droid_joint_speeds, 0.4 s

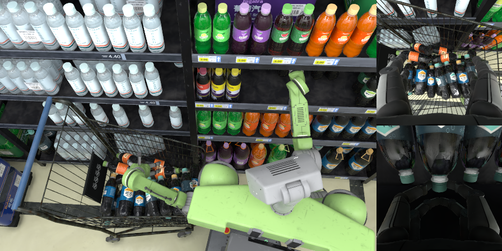R joints -19 28 57 31 -11 -32 -65, 841 21 1279, 98 18 0, -18 98 0, 23, tips 20 -18 146, 18 20 146, -18 5 140, -18 -4 140. L joints 91 5 12 116 107 -160 102, 208 586 953, 53 16 -83, 20 -98 -6, 126, tips 18 74 147, 18 -74 147, -18 -74 147, -18 74 147. Torso joints 715. Base. Camera -257 151 2432, 44 17 -88, 27 -96 -5

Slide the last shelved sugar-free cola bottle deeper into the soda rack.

[0.05, 0.31, -0.24, -0.20, 0.09, 0.17, -0.13, 0.94, 0.000, 0.000, 0.000, 0.000, 0.000, 0.000, 0.000, 0.000, 0.000, 0.000, 0.000, 0.000, 0.00, 0.00, 0.00, 0.00, 0.00, 0.00, 0.00, 0.00, 0.000, 0.000, 0.000, 0.000, 0.000, 0.000, 0.000, 0.000, 0.000, 0.000, 0.000, 0.000, 0.000, 0.000, 0.000, 0.000]
